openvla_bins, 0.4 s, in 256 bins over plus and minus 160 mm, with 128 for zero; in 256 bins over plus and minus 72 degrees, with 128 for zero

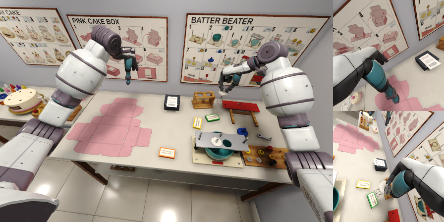R 329 -126 728, 1 67 74, -78 -46 42, 0, tips 21 45 153, 24 71 155, 9 55 79. L -199 -212 747, 0 68 73, -12 72 -68, 119, tips 21 13 152, 30 -130 154, 6 -130 154. Base. Camera 748, 0 -68 -73

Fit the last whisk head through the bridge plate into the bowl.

126 181 71 128 120 120 0 128 128 128 128 128 128 128 128 128 128 128 128 128 128 128 255 128 128 128 128 128 128 128 128 128 128 128 128
